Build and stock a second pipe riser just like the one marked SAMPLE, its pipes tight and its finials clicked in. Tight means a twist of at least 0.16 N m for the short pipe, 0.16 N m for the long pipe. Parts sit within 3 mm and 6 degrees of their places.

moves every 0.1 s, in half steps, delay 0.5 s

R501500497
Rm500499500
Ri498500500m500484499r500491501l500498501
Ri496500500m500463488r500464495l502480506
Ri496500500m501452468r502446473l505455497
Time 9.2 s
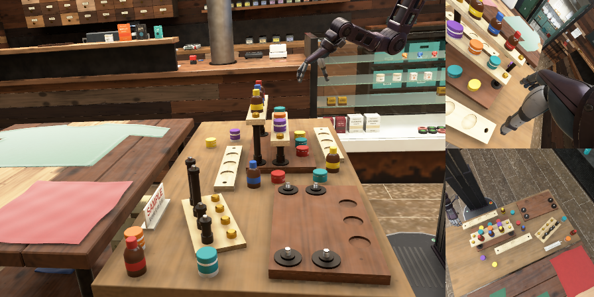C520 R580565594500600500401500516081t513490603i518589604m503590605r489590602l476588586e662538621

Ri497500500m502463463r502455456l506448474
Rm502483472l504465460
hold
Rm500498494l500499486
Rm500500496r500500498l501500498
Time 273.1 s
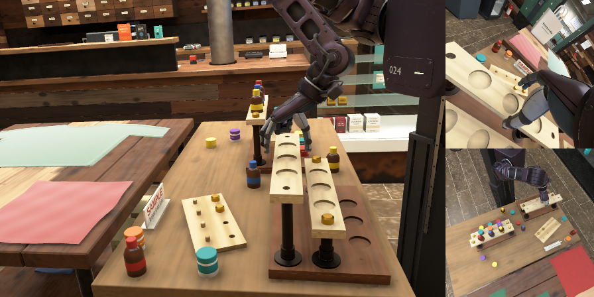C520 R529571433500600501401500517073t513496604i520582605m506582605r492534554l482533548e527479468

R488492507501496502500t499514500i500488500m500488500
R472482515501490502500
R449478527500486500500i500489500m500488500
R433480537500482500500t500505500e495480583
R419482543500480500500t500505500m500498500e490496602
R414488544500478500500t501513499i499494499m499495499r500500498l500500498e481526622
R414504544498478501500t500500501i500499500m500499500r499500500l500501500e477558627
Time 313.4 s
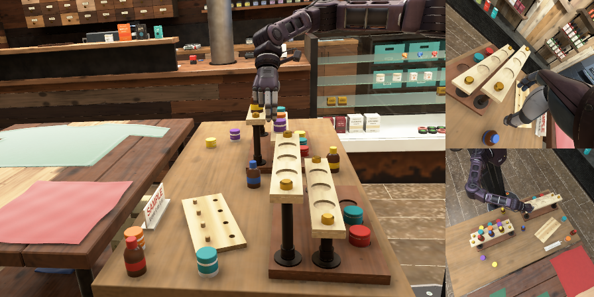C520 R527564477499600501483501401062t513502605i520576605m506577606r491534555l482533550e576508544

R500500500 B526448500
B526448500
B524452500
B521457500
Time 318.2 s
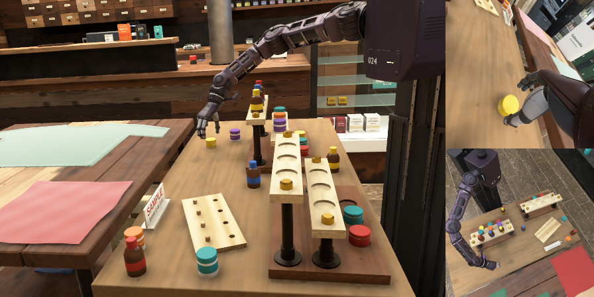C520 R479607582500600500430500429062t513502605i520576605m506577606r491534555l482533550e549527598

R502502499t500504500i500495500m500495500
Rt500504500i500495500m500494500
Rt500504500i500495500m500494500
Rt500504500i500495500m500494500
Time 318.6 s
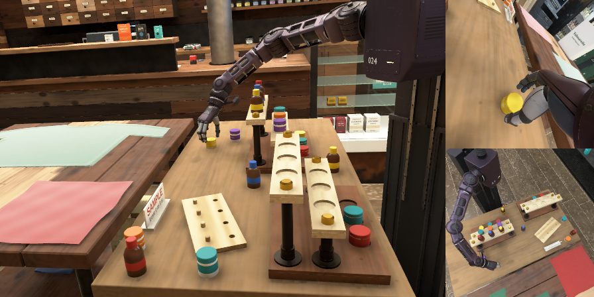C520 R480612582500600500430500429054t513505605i520572605m506573606r491534555l482533550e549530597

Rt500504500i500495500m500494500
Rt500504500i500495500m500494499
Rt499500500i500495500m500499499
Rt500505500i500499500m500497499
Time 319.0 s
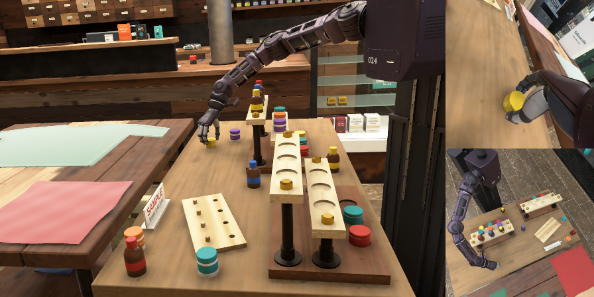C520 R480614582501600500429500429044t513509605i520566605m506567606r491534555l482533550e549532596

Rt500513498i500497499m500494498r500500498l501500498
Rt501516497i500496498
R502486496t501514498m499493498r500500497
R502462492t501514498i499493499m499491498l501500498
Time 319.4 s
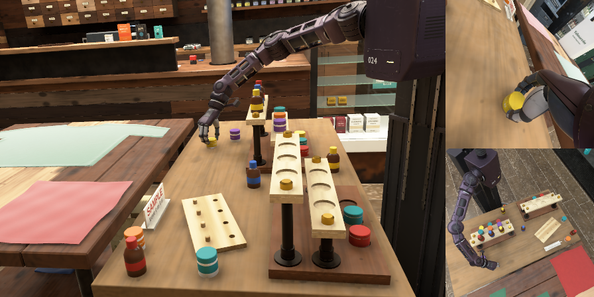C520 R480614582501600500429500429037t513512605i520561605m506561606r491534555l482533550e549532596

R501436483500496500500r500500498
R503420470500494500500r500500498l501500498
R504414450500490500500
R507416428500486500500t501515497r500500498l500500498
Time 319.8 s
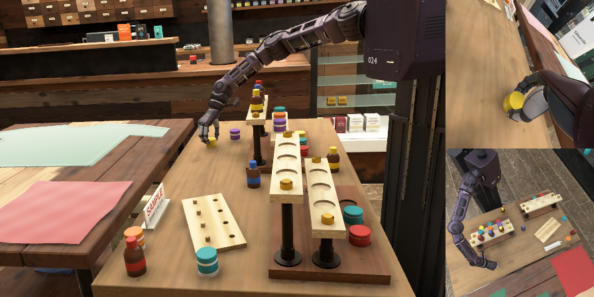C520 R480613582501600500429501429035t513513604i520560605m506561605r491534554l482533549e549532596

R509422412500482500500t501517497i499493498m500491497r500500498l500500498
R511428404500480500500t501519496i499492498m500490497r500500498
R515438399499480498500t501520496m500489496r500501498l500501498
R518444397499478498500
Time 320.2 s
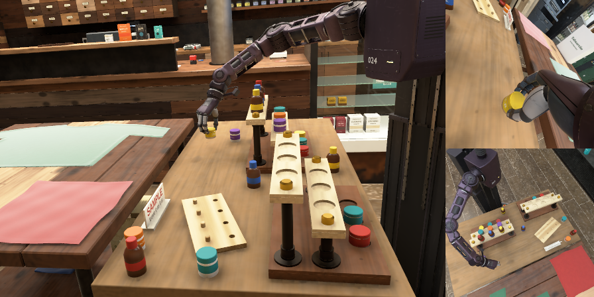C520 R480600577500600500431500427034t513513605i520559605m505560606r492533551l483533547e551525600

R522450395500476500500
R525452393500476500500t501517497i499493498m500491497r500501499l500501499
R529456395500476500500t501514498i499495499m501492498
R533458395500476500500r500501499
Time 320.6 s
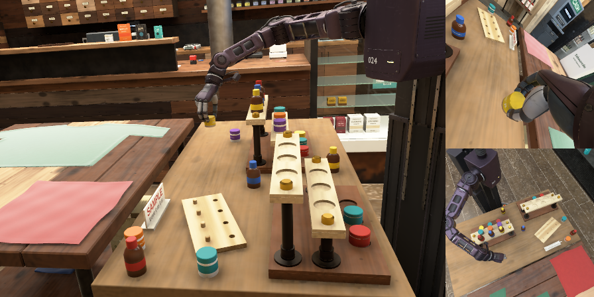C520 R482585560500600501441501419034t513513604i520559605m505560606r492533549l482533545e552519602

R538462394500474500500r500501499l500501500
R542466396497474499500t500514498e467488466
R547466398497474499500
R553466399500474500500
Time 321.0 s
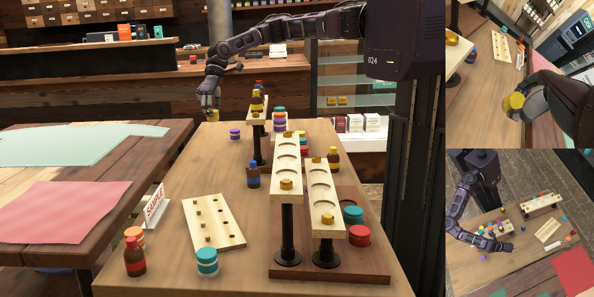C520 R486575538500600501455501411034t513513605i520559605m505560606r492535548l482534543e548518598

R558470400500474500500
R561472401500474500500
R566474405500474500500
R571476409500474500500
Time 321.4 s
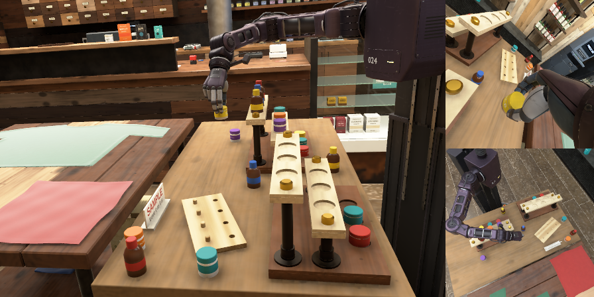C520 R494567517500600500472500404034t513513605i520559605m506561606r492536547l482535543e541516591

R575480411500474500500
R578484414500474500500e473482437
R583490418497472499500e476480435
R585496421497474499500t501515497i499494498
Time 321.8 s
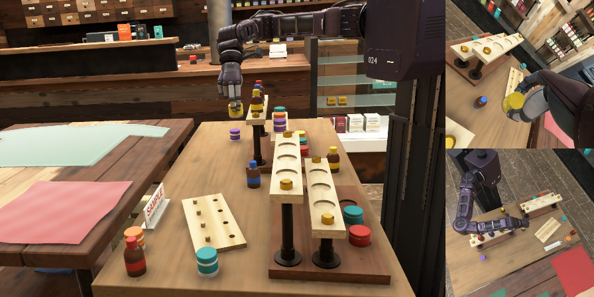C520 R506561496499600501491501400034t513513605i520559605m506561606r492536547l482535543e534514581

R590502425500474500500
R591510427500474500500i499494499
R594522432500476500500
R593532438500478500500t502515498m499491497
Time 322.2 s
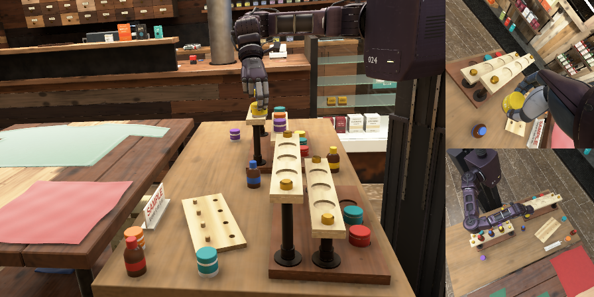C520 R522557478499600501510501401034t513513605i520559605m506561606r492536547l482535543e527512568

R590546444498478501500t502517497i499493498m499490497
R583562451498480501500t502519497i499492498e501532426
R574576459499482498500t501520496i499491498m500489496
R562590467499486498500
